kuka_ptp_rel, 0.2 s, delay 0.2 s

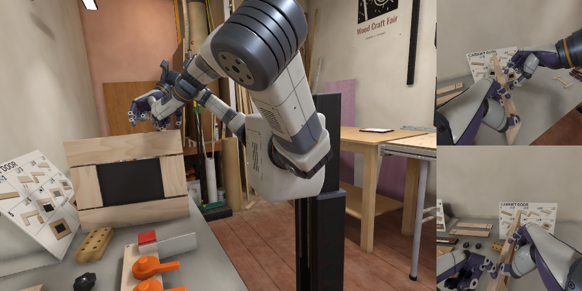R joints 139 47 -104 113 104 -53 86, 486 -50 349, 1 61 -79, 100 -1 0, 31, tips 15 15 125, 15 79 126, 6 44 74, -10 41 66, -22 39 59. L joints 140 38 -97 124 96 -55 109, 409 -28 329, -1 -62 -78, -100 0 1, 27, tips 16 -18 124, 15 -76 125, 6 -44 74, -10 -40 66, -21 -39 60. Torso joints 610. Base. Camera 359 720 386, -15 -97 -18, -98 16 -8

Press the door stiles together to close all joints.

R: PTP_REL {A1 0.22, A2 -0.14, A3 -0.57, A4 2.91, A5 -2.21, A6 1.08, A7 3.57}
R: GRIP(19.3)
R: SET_thumb({thumb_x 0.1, thumb_y 3.1, thumb_z -0.1})
R: SET_index({index_x 0.0, index_y -3.0, index_z -0.2})
R: SET_middle({middle_x 0.0, middle_y -0.1, middle_z -0.6})
R: SET_ring({ring_x 0.0, ring_y 0.0, ring_z -1.0})
R: SET_little({little_x 0.1, little_y 0.0, little_z -0.1})
L: PTP_REL {A1 0.05, A2 -0.09, A3 0.00, A4 0.07, A5 -0.08, A6 0.00, A7 0.18}
L: GRIP(12.5)
L: SET_thumb({thumb_x 0.0, thumb_y 0.8, thumb_z 0.1})
L: SET_index({index_x -0.1, index_y -0.6, index_z -0.1})
L: SET_middle({middle_x 0.0, middle_y 0.0, middle_z -1.2})
L: SET_ring({ring_x 0.0, ring_y 0.0, ring_z -1.2})
L: SET_little({little_x 0.0, little_y -1.0, little_z -1.7})
